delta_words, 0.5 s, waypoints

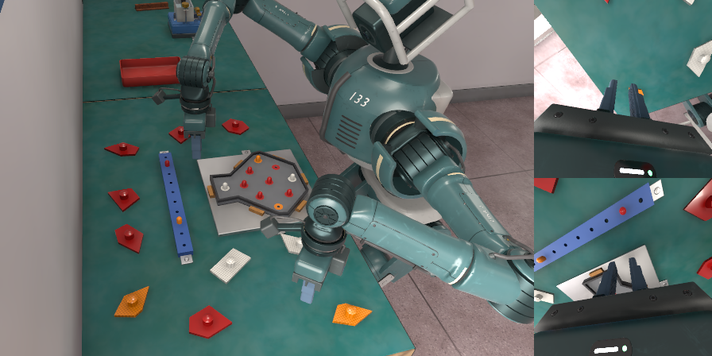R -114 682 896, 1 100 0, -5 0 100, 22. L 129 651 483, 0 100 0, 40 0 92, 22. Base. Camera 762, 5 64 76, 100 -8 0

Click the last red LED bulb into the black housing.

R left 77 down 25 away 14 cw 6 L right 0 B500500500
